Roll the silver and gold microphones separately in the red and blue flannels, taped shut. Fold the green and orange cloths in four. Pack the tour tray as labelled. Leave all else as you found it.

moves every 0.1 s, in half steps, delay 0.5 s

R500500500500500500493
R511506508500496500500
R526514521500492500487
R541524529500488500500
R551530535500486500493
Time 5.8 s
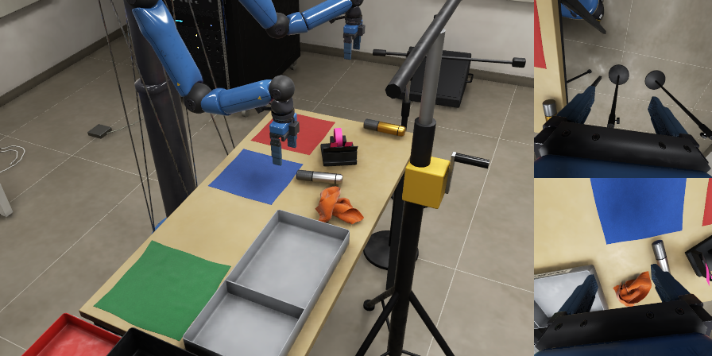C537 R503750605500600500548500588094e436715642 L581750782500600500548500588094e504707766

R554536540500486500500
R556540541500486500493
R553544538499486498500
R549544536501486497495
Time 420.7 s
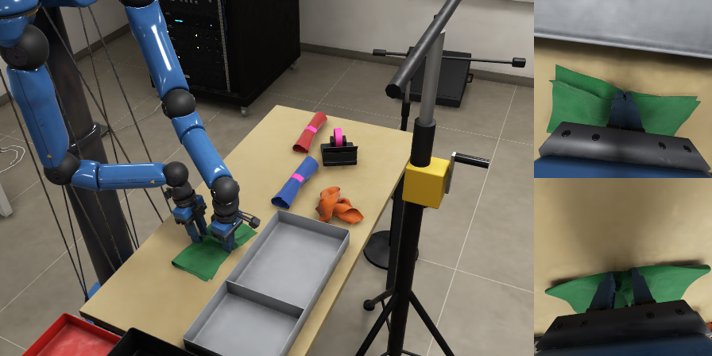C537 R434793563519598489554499584030e344723568 L456793548493600504446500416003e426703611

R500502500502500499495
hold
R500502500500500500500
hold
hold
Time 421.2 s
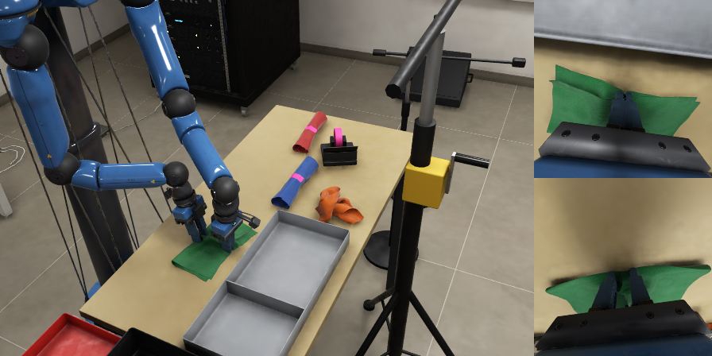C537 R434793562519598489554499584026e344723568 L456793548493600504446500416003e426703611

R500502500500500500495
hold
hold
hold
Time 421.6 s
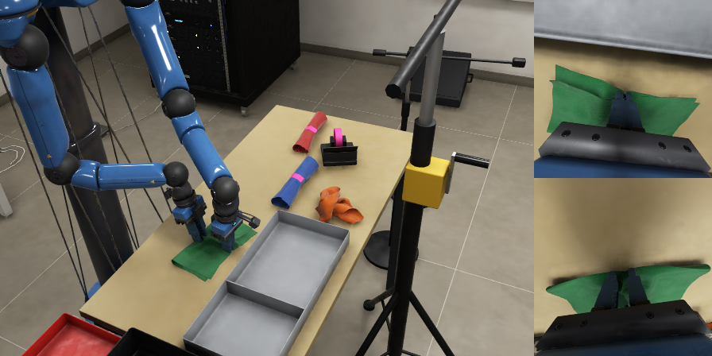C537 R434793562519598489554499584021e344723568 L456793548493600504446500416003e426703611

R500502500502500499492
R500502500502500499492
R500502500500500500495
hold
hold
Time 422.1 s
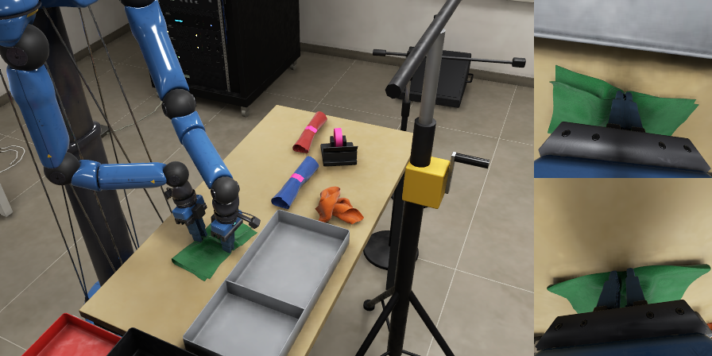C537 R434793562519598489554499584016e344723568 L456793548493600504446500416003e426703611

hold
hold
hold
hold
hold
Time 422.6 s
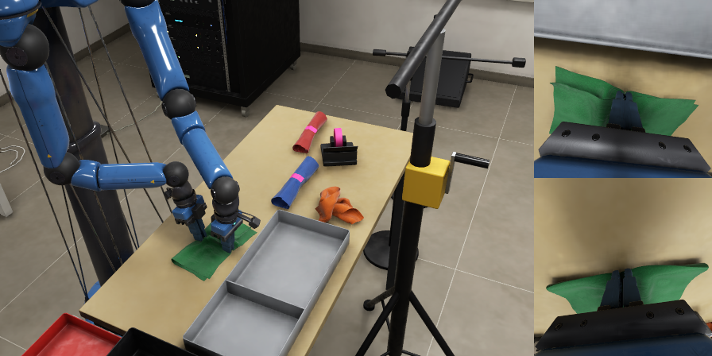C537 R434793563519598489554499584009e344723568 L456793548493600504446500416003e426703611

hold
hold
hold
hold
hold
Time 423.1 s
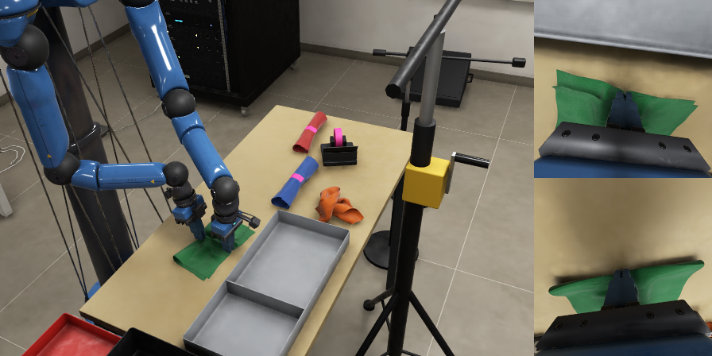C537 R434792563519597489554499584002e344723568 L456793548493600504446500416003e426703611

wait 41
R499496498 L499494503
R499486498 L499484503501500502500
R500476500 L500472500499500503500
R499468503 L500466500
R498464501502500499500 L500464500499500503500
R497462499 L500462500497498504500
R499458498504498498500 L500458500496498502500
R499454498505496497500 L500454500495498503500
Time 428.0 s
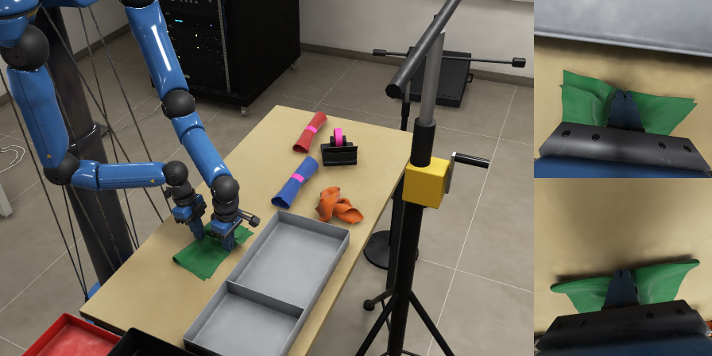C537 R434791562519598489554499584002e343723568 L456791548493600504446500416003e425704612

R497452499504496498500 L500452500495496503500
R496452497503496496500 L500454500497494504500
R497450495504494498500 L502450499497492504500
R498448492504490498500 L503448501496490502500
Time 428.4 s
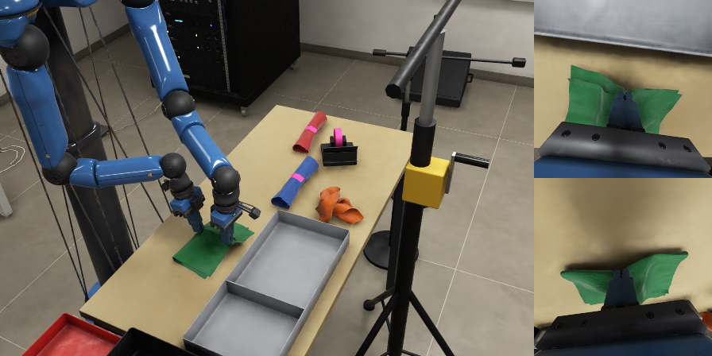C537 R434784562520598490554498584002e342723568 L456784548491600503446498416003e424706615

R500446491504488498500 L504446503496488500500
R500448491504486498500 L504448503497486499500
R500456491502486499500 L504456500498488501500
R499466494500490500500 L504466500498490501500
